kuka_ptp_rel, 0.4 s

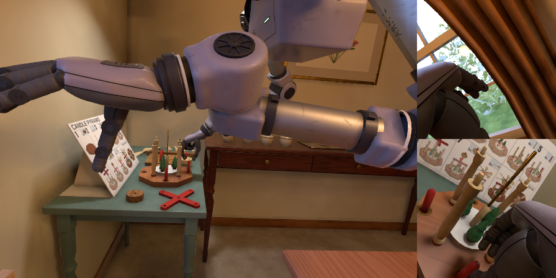R joints -47 35 107 -7 -22 49, 247 -431 101, 7 1 -100, 98 -16 7, 27, tips 15 26 124, 22 68 125, 5 68 125, -11 40 65, -27 37 59. L joints -36 23 134 -29 -33 60, 388 334 342, 61 -1 -79, -77 -26 -58, 96, tips 15 12 123, 26 -105 124, 5 -106 125, -16 -106 122, -40 -102 103. Torso joints 679. Base. Camera 225 601 406, -6 -98 -20, -100 4 7

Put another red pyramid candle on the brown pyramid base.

R: PTP_REL {A1 -7.60, A2 23.72, A3 6.66, A4 -7.67, A5 -3.14, A6 28.84}
L: PTP_REL {A1 -0.06, A2 0.22, A3 0.01, A4 -0.12, A5 -0.05, A6 0.30}
